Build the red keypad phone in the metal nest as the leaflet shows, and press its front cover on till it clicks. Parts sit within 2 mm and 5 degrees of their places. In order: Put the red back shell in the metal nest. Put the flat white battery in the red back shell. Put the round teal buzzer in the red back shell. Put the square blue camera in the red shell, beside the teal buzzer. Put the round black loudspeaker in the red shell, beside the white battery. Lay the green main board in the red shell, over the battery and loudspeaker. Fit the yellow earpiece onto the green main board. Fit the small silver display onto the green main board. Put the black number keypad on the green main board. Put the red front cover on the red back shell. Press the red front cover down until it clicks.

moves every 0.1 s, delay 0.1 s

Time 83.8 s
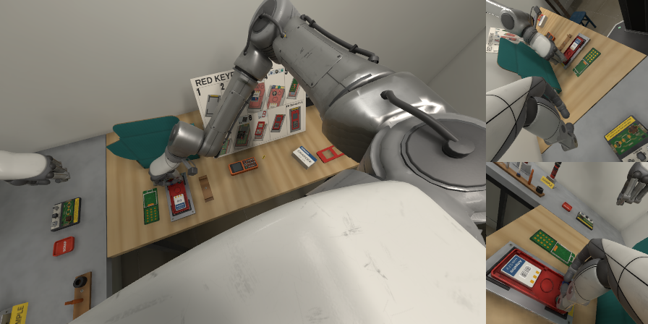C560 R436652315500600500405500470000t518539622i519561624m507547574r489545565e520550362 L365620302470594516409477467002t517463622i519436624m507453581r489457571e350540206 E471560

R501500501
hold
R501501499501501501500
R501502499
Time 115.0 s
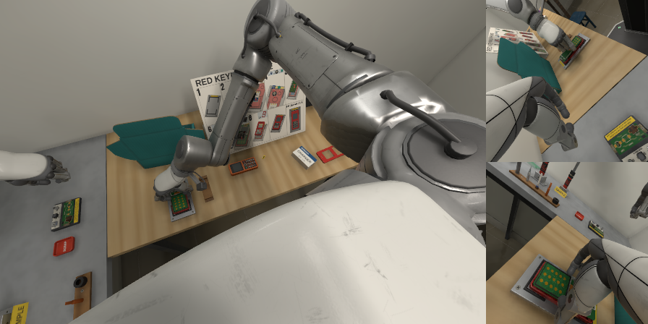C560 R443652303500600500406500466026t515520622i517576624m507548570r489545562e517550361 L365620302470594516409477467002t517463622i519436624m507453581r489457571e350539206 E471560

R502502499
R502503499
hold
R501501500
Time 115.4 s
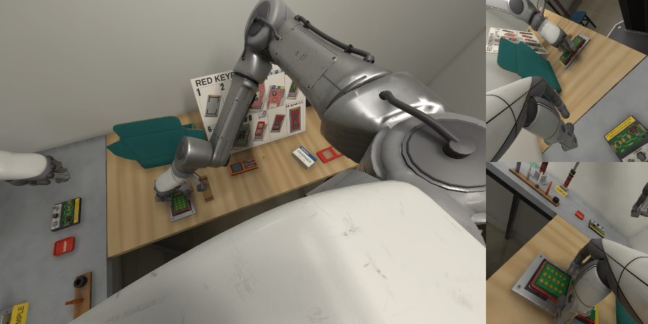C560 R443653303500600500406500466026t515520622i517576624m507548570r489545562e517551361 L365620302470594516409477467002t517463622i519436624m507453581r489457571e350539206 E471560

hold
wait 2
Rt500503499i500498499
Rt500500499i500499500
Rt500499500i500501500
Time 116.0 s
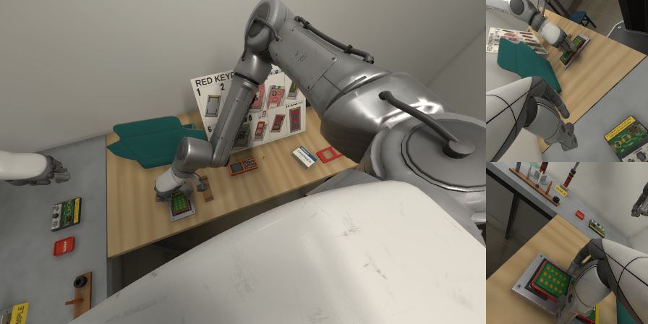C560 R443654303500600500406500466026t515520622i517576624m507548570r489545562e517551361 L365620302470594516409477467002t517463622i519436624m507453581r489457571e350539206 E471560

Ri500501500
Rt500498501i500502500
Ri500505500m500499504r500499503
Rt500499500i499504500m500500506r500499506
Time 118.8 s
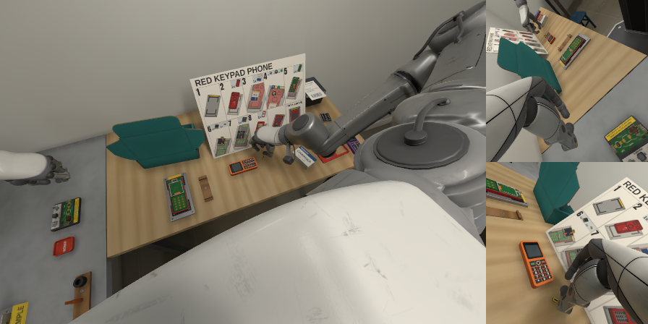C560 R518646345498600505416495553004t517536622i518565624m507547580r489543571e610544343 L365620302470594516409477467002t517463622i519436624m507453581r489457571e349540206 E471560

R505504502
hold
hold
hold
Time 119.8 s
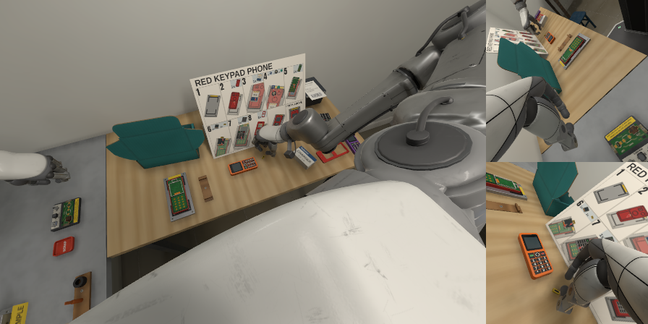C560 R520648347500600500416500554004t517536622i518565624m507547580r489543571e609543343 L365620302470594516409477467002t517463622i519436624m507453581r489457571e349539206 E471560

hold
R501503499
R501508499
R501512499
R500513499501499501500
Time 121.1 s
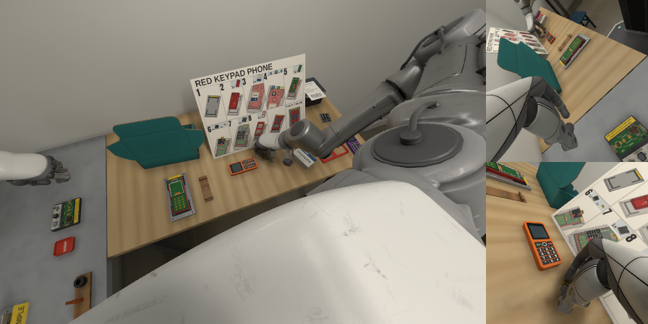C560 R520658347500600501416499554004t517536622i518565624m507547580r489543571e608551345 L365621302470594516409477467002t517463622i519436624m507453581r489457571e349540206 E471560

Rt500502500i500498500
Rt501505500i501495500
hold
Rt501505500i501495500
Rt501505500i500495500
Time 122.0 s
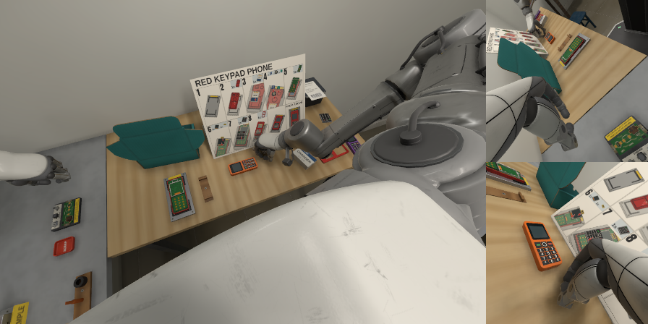C560 R520658347499600501416499554000t518542623i519559624m507547580r489543571e607551345 L365620302470594516409477467002t517463622i519436624m507453581r489457571e349540206 E471560

Rt501504499i501496499m500500496r500500497
Rm500500497r500500497
hold
Rm500501498r500501498
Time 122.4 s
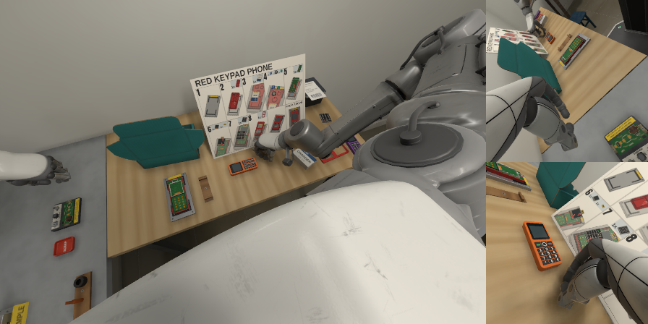C560 R520658347499600501416499554000t518542623i520559624m507547576r489543568e607551345 L365620302470594516409477467002t517463622i519436624m507453581r489457571e349540206 E471560

R501499499
R501498499
hold
R500497500
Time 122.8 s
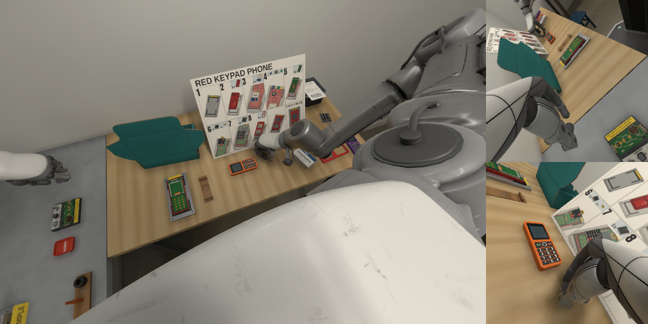C560 R520658347500600500416499554000t518543623i520559625m507548574r489544566e608551345 L365620302470594516409477467002t517463622i519436624m507453581r489457571e349540206 E471560

R500496500
R500495499
R500493499
R499487498
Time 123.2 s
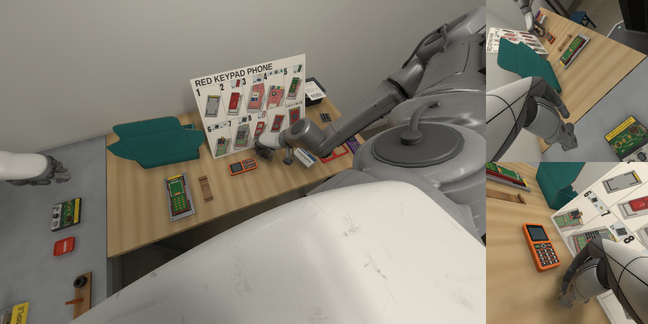C560 R520657347500600500416499554000t518543623i520559625m507548574r489544566e608550344 L365620302470594516409477467002t517463622i519436624m507453581r489457571e349540206 E471560

R496481496
R487479489
R474480482
R460485477e464510525
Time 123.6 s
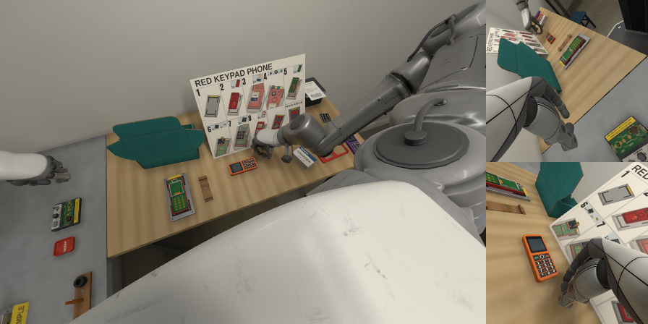C560 R516649344499600500416499554000t518543623i520559625m507548574r489544566e608546345 L365620302470594516409476467002t517463622i519436624m507453581r489457571e349540206 E471560

R450490475499500499500
R444494476
R442495476500502500500e433526529
R441495478501509500500e425530525
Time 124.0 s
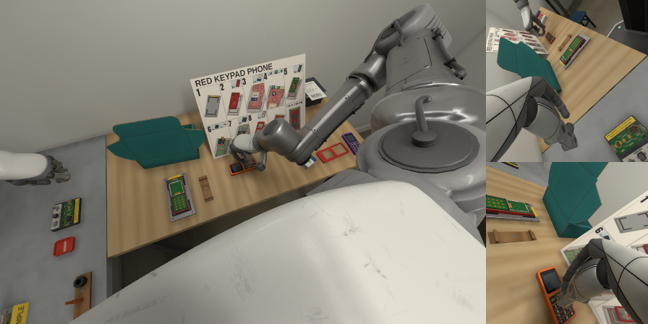C560 R496646334500600499416501554000t518543623i520559625m507548574r489544566e590553355 L365620302470594516409477467002t517463622i519436624m507453581r489457571e349540206 E471560

R441496480501517500500e418534518
R441497481500524500500e414538509
R441498483500528500500e412538499
R442499485501530500500e414536490
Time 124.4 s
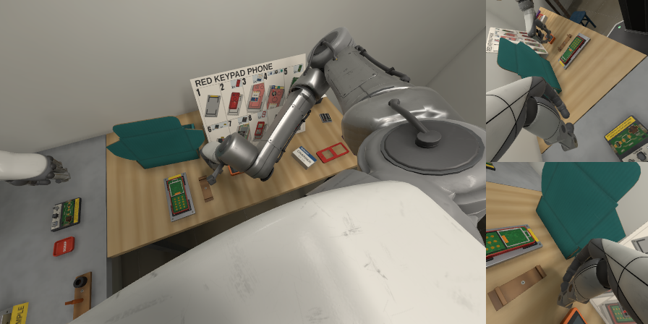C560 R471644326501600499433501574000t518543623i520559625m507548574r489544566e558566363 L365620302470594516409476467002t517463622i519436624m507453581r489457571e349539206 E471560

R443499486501529501500e420533481
R447501487501523501500e433527478
R453505489501517500500e445520478
R463509492501510500500e460514481
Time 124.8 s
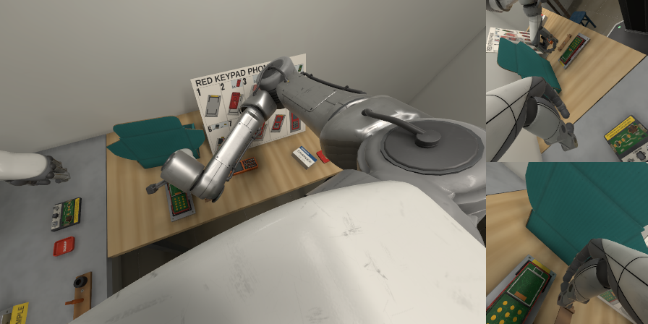C560 R448645320501600499464501593000t518543623i520559625m507548574r489544566e526580357 L365620302470594516409477467002t517463622i519436624m507453581r489457571e350539206 E471560

R472512495e474510486
R483513497e487508491
R493512499e495507495
R499507500e499504498
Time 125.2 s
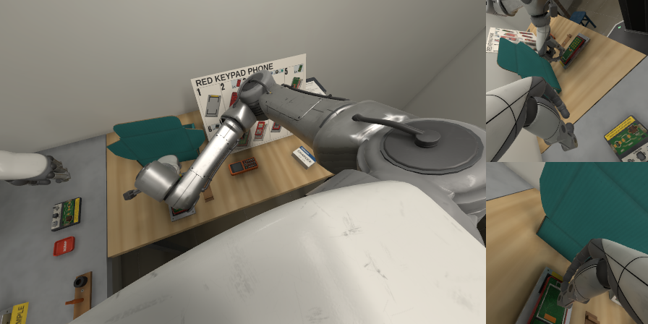C560 R438650318501600500469501595000t518543623i520559625m507548574r489544566e513585350 L365620302470594516409477467002t517463622i519436624m507453581r489457571e350540206 E471560

R501503500e500501499
hold
hold
hold
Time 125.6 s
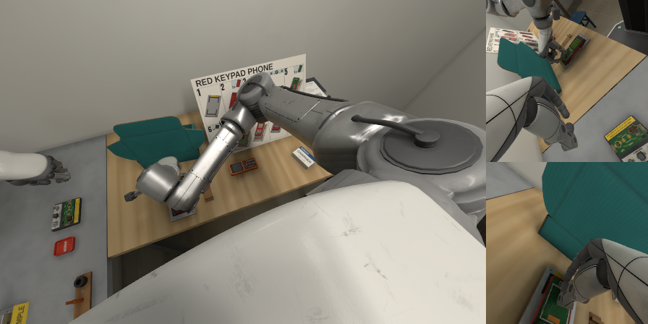C560 R437652318500600500469500595000t518543623i520559625m507548574r489544566e512586349 L365620302470594516409477467002t517463622i519436624m507453581r489457571e350540206 E471560

hold
R502499500
hold
R502499500
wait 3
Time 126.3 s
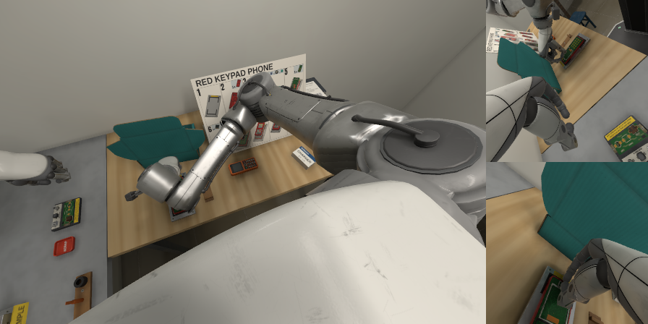C560 R438652318500600500469500595000t518543623i520559625m507548574r489544566e513586349 L365620302470594516409477467002t517463622i519436624m507453581r489457571e350540206 E471560

R500499499500501501500
hold
R500499499
R500500500500501500500
R500501500
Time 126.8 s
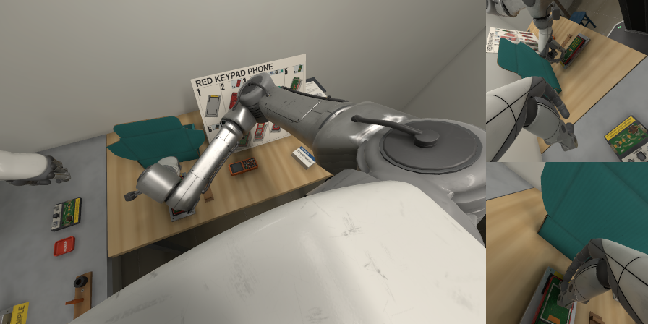C560 R437652318500600500470500595000t518543623i520559625m507548574r489544566e513586349 L365620302470594516409477467002t517463622i519436624m507453581r489457571e350540206 E471560

R501502500
hold
R501501500
R501501500
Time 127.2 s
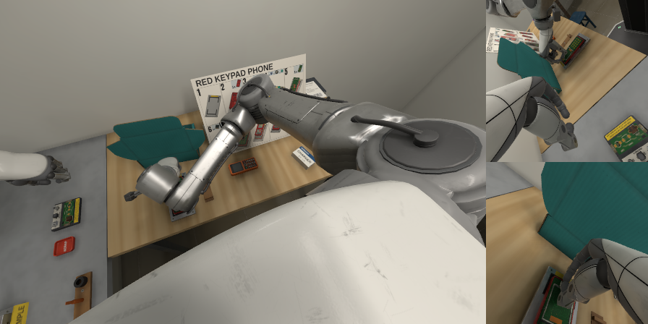C560 R437653318500600500471500596000t518543623i520559625m507548574r489544566e513587349 L365620302470594516409477467002t517463622i519436624m507453581r489457571e350540206 E471560

hold
hold
hold
hold
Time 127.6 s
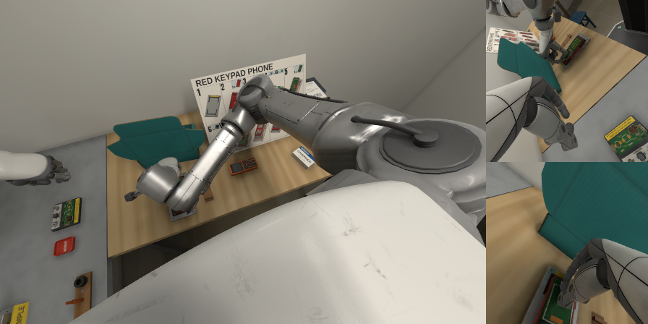C560 R437653318500600500471500596000t518543623i520559625m507548574r489544566e512587349 L365620302470594516409477467002t517463622i519436624m507453581r489457571e350540206 E471560

hold
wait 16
Ri500495497m500500499r500500499
hold
hold
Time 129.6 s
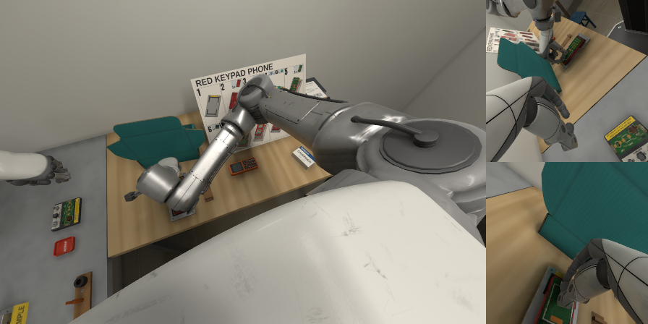C560 R437653318500600500471500596000t518542623i519559624m507548574r489544566e513587349 L365620302470594516409477467002t517463622i519436624m507453581r489457571e350540206 E471560

hold
hold
hold
hold
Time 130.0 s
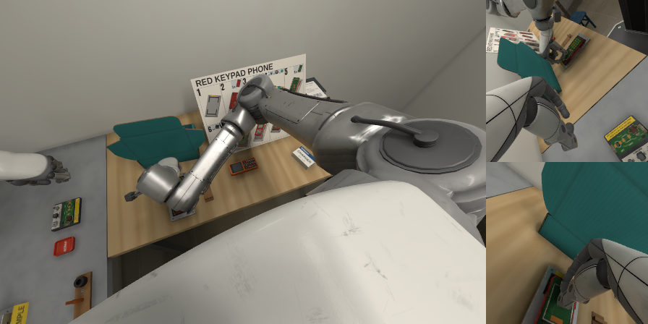C560 R437653318500600500471500596000t518542623i519559624m507548573r489544565e513587349 L365620302470594516409477467002t517463622i519436624m507453581r489457571e350540206 E471560

hold
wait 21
Ri501496498
hold
hold
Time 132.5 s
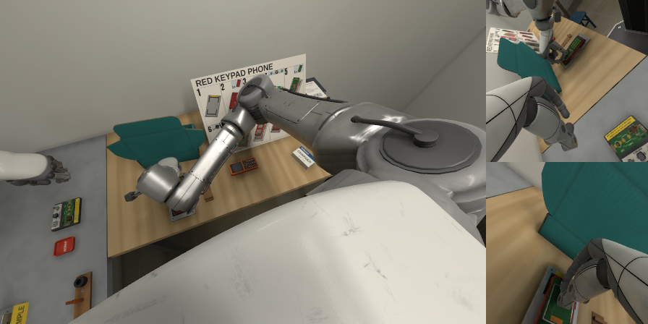C560 R437653318500600500471500596000t518542623i519559624m507548573r489544565e513587349 L365620302470594516409477467002t517463622i519436624m507453581r489457571e350540206 E471560

R501499499
hold
R500499499
hold
hold
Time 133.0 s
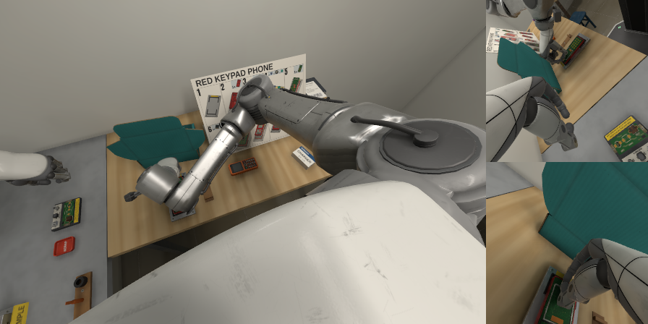C560 R437653318500600500471500596000t518542623i520559624m507548573r489544565e512587349 L365620302470594516409477467002t517463622i519436624m507453581r489457571e350540206 E471560

hold
Rt500502499i500498499
Rt500501500i500499500
Rt500499500i500501500
hold
Rt500498500i500502500
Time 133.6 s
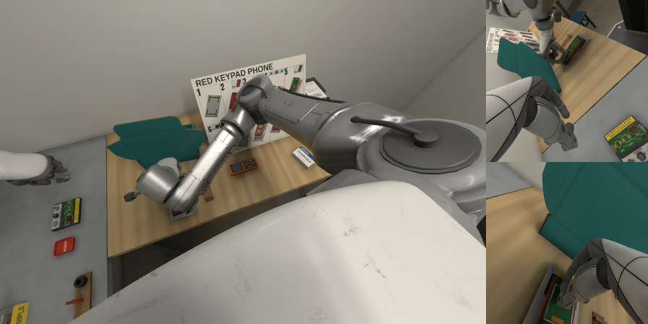C560 R437653318500600500471500596000t518542623i519559624m507548573r489544565e512587348 L365620302470594516409477467002t517463622i519436624m507453581r489457571e350540206 E471560

Rt499497500i499504500m500500502r500500502
Ri499503500r500499504
Rm500500502r500499505
Rt500500499m500500502
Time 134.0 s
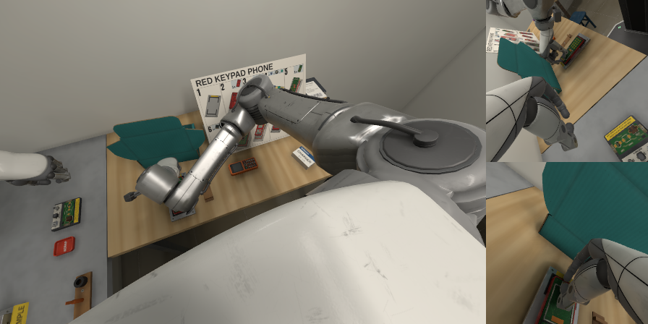C560 R437653318500600500471500596000t518539623i519562624m507548575r489544567e512587348 L365620302470594516409477467002t517463622i519436624m507453581r489457571e350540206 E471560

Rm500500502r500500502
R501498500m500500502
R501497500m500500502
R501495499m500500502
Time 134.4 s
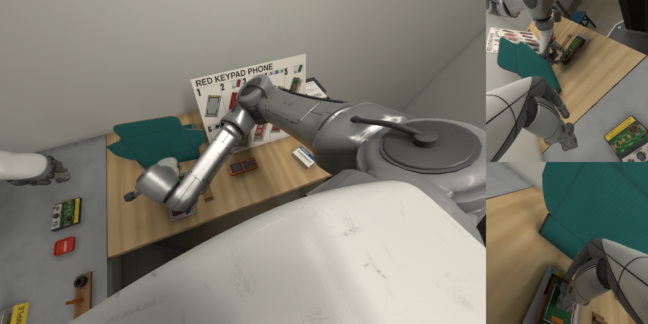C560 R437653318500600500471500596000t518539622i519563624m507548577r489543571e512587349 L365620302470594516409477467002t517463622i519436624m507453581r489457571e350540206 E471560

R501492499m499500502
R501488500
R502485500m500500502
R502485500
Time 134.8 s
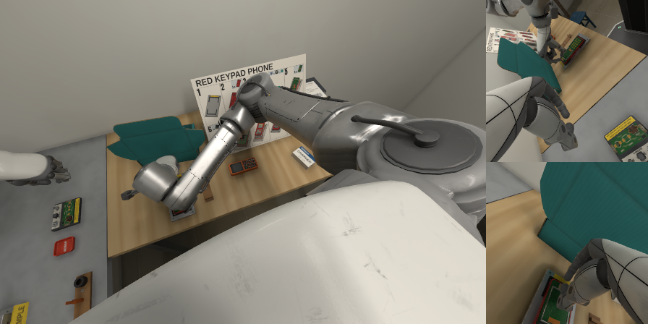C560 R436649318500600500471500596000t518539622i519563624m506547579r489543571e512586349 L365620302470594516409477467002t517463622i519436624m507453581r489457571e350540206 E471560

R501486499m500500501e497491504
R501489500
hold
hold
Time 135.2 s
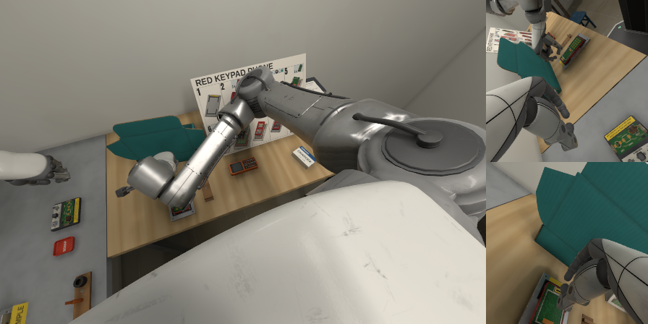C560 R437644318500600500471500596000t518539622i519563624m507547580r489543571e512582350 L365620302470594516409477467002t517463622i519436624m507453581r489457571e350539206 E471560

hold
R501499499 B499497503
B496488514
B492476529
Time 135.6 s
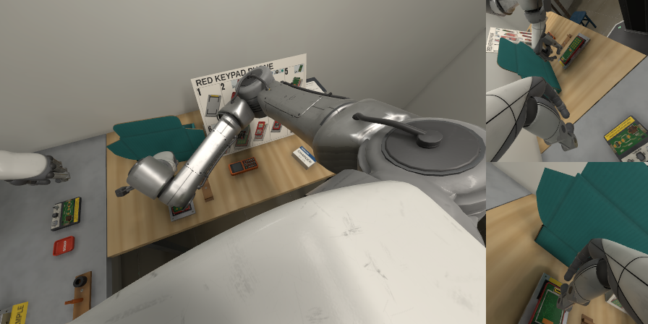C560 R437644318500600500471500596000t518539622i519563624m507547580r489543571e512582350 L365620302470594516409477467002t517463622i519436624m507453581r489457571e350539207 E471560

B489463544
B486452555
B484444564
B483439571
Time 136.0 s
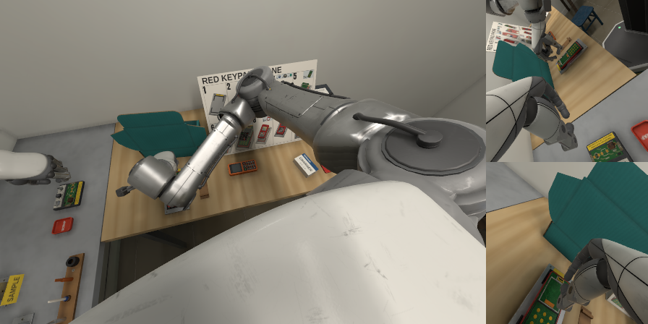C560 R437644318500600500471500596000t518539622i519563624m507547580r489543571e513582350 L366620303470594516409477467002t517463622i519436624m507453581r489457571e347539210 E471560

B483438573
B483439572
B484444566
B486450558
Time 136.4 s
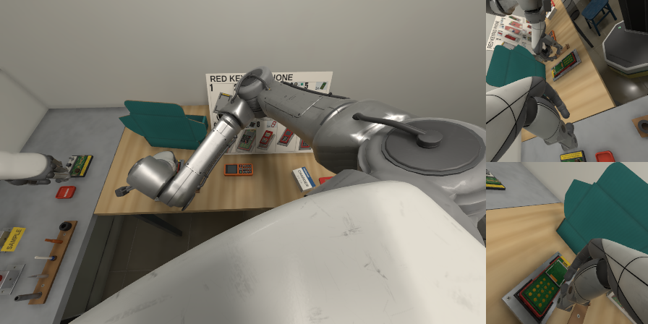C560 R436644318500600500471500596000t518539622i519563624m507547580r489543571e511582350 L365620303470594516409477467002t517463622i519436624m507453581r489457571e346539210 E471560

B488460546
B491472533
B495486518
R499500499
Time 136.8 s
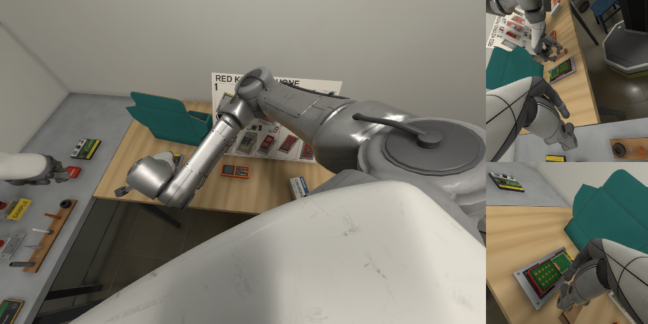C560 R436644318500600500471500596000t518539622i519563624m507547580r489543571e510582350 L364620302470594516409476467002t517463622i519436624m507453581r489457571e347540207 E471560

hold
hold
hold
hold
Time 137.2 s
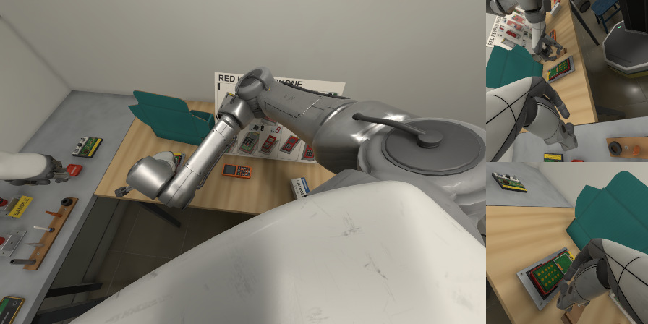C560 R437644318500600500471500596000t518539622i519563624m507547580r489543571e512582350 L365621302470594516409477467002t517463622i519436624m507453581r489457571e350539206 E471560

hold
hold
hold
R505498501500495500500
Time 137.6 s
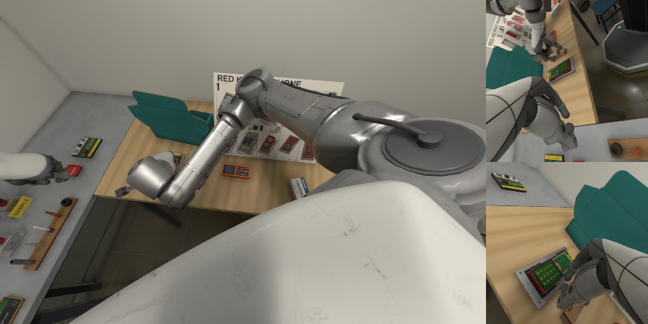C560 R436644318500600500471500596000t518539622i519563624m507547580r489543571e511582350 L365620302470594516409477467002t517463622i519436624m507453581r489457571e350539206 E471560

R510497504500490500500
R516497506499484500500
R521497507498479500500
R525497506498476501500e540478520
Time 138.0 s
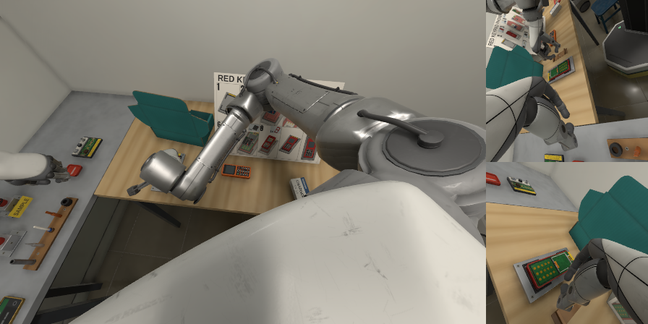C560 R441643320500600499455501589000t518539622i519563624m507547580r489543571e517579354 L365620302470594516409477467002t517463622i519436624m507453581r489457571e350539206 E471560

R528498505499474502500e544475519
R531499503499473502500e550478516
R534500502499473503500e554482511
R538500501499472504500
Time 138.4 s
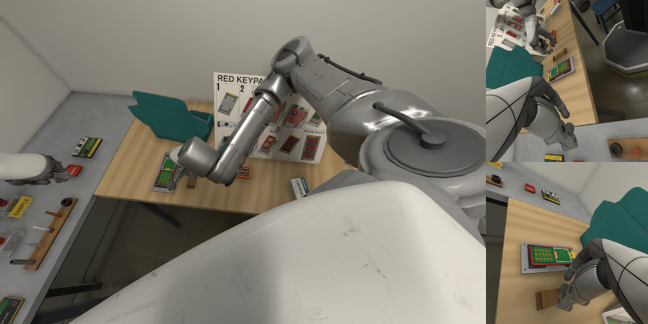C560 R452643322499600498425501567000t518539622i519563624m507547580r489543571e534570362 L365620302470594516409477467002t517463622i519436624m507453581r489457571e350539206 E471560

R542501500499472504500
R547502499499472504500
R551502498500472505500e570479493
R558503498500472505500e574477486
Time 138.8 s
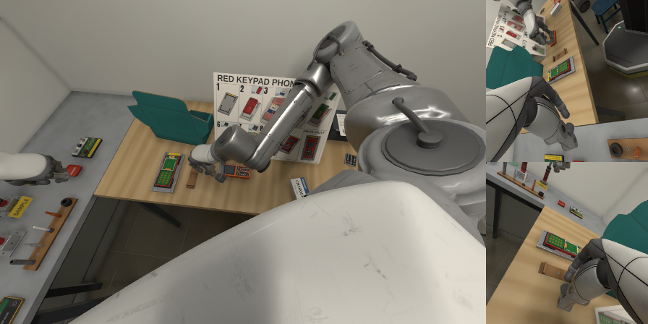C560 R469643322494600496405496532000t518539622i519563624m507547580r489543571e560563363 L365620302470594516409477467002t517463622i519436624m507453581r489457571e349539206 E471560

R563503498501474505500e576476479
R566503499501479504500e572478472
R567503499501483503500e568479466
R567503499501487502500e565479461
